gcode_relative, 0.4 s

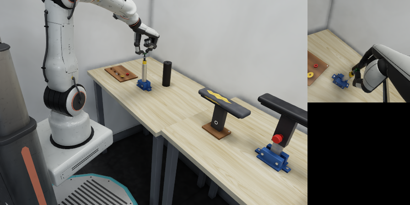R 645 67 949, 4 -1 -100, 97 -25 4, 6, tips 24 47 155, 25 83 157, 9 64 89, -14 61 79, -31 59 72. Base. Camera -379 -671 1424, 71 46 -53, 57 -82 4

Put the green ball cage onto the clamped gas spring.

G91 G1 X-0.4 Y0.0 Z-7.3 A0.0 B0.0 C0.0 S0.0
